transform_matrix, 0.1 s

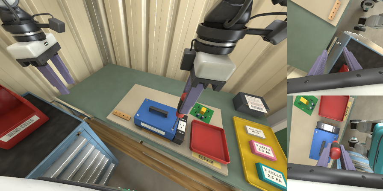R 354 -88 267, 0 0 -100, -99 15 0, 29. L 400 350 257, 1 0 -100, -94 -34 0, 54. Base. Head 8 45. Camera 151 11 497, 70 10 -71, 14 -99 0
right matrix: -0.151 -0.989 -0.004 0.354 -0.989 0.151 0.000 -0.088 0.000 0.004 -1.000 0.267; gripper: 0.029
left matrix: 0.344 -0.939 0.006 0.400 -0.939 -0.344 -0.005 0.350 0.006 -0.004 -1.000 0.257; gripper: 0.054
base: 0.000 0.000 0.000
head: 0.138 0.787

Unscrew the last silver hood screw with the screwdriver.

right matrix: -0.604 -0.797 -0.003 0.353 -0.797 0.604 0.002 -0.087 0.000 0.004 -1.000 0.268; gripper: 0.000
left matrix: 0.344 -0.939 0.006 0.400 -0.939 -0.344 -0.005 0.350 0.007 -0.004 -1.000 0.257
